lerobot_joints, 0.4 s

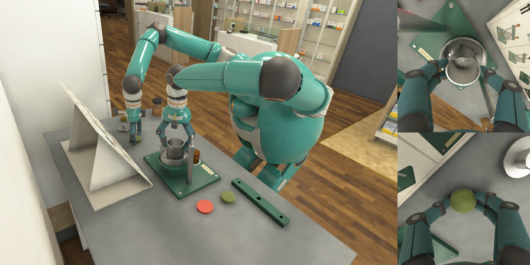R joints 131 63 -119 98 -72 58 -11, 537 -208 17, 1 1 -100, -46 -89 -1, 43, tips 0 -33 145, 12 27 146, -12 28 146. L joints 137 50 -99 103 -69 73 41, 473 43 122, 0 0 -100, 82 -57 0, 52, tips 0 35 145, 12 -34 147, -12 -34 147. Torso joints 377. Base. Camera 787 655 590, -47 -71 -52, -86 51 8
{"right_j1.pos": 131.0, "right_j2.pos": 63.4, "right_j3.pos": -118.9, "right_j4.pos": 98.2, "right_j5.pos": -71.8, "right_j6.pos": 58.0, "right_j7.pos": -11.5, "right_grip.pos": 34, "right_thumb_x.pos": 0.0, "right_thumb_y.pos": -32.8, "right_thumb_z.pos": 145.2, "right_index_x.pos": 11.5, "right_index_y.pos": 27.4, "right_index_z.pos": 146.4, "right_middle_x.pos": -11.5, "right_middle_y.pos": 27.7, "right_middle_z.pos": 146.3, "left_j1.pos": 137.0, "left_j2.pos": 50.2, "left_j3.pos": -99.1, "left_j4.pos": 103.3, "left_j5.pos": -68.9, "left_j6.pos": 73.4, "left_j7.pos": 41.0, "left_grip.pos": 41, "left_thumb_x.pos": 0.0, "left_thumb_y.pos": 34.8, "left_thumb_z.pos": 145.3, "left_index_x.pos": 11.5, "left_index_y.pos": -34.5, "left_index_z.pos": 146.8, "left_middle_x.pos": -11.5, "left_middle_y.pos": -34.1, "left_middle_z.pos": 146.7, "t1.pos": 377.0, "forward.pos": 0.0, "left.pos": 0.0, "turn_left.pos": 0.0}

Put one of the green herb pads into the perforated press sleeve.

{"right_j1.pos": 132.0, "right_j2.pos": 64.1, "right_j3.pos": -118.5, "right_j4.pos": 98.6, "right_j5.pos": -71.2, "right_j6.pos": 59.1, "right_j7.pos": -11.7, "right_grip.pos": 22, "right_thumb_x.pos": 0.0, "right_thumb_y.pos": -27.0, "right_thumb_z.pos": 144.4, "right_index_x.pos": 11.5, "right_index_y.pos": 23.4, "right_index_z.pos": 145.5, "right_middle_x.pos": -11.5, "right_middle_y.pos": 23.7, "right_middle_z.pos": 145.5, "left_j1.pos": 136.9, "left_j2.pos": 50.3, "left_j3.pos": -99.2, "left_j4.pos": 103.4, "left_j5.pos": -68.9, "left_j6.pos": 73.3, "left_j7.pos": 41.1, "left_grip.pos": 30, "left_thumb_x.pos": 0.0, "left_thumb_y.pos": 25.8, "left_thumb_z.pos": 144.3, "left_index_x.pos": 11.5, "left_index_y.pos": -27.5, "left_index_z.pos": 145.8, "left_middle_x.pos": -11.5, "left_middle_y.pos": -27.1, "left_middle_z.pos": 145.7, "t1.pos": 377.0, "forward.pos": 0.0, "left.pos": 0.0, "turn_left.pos": 0.0}
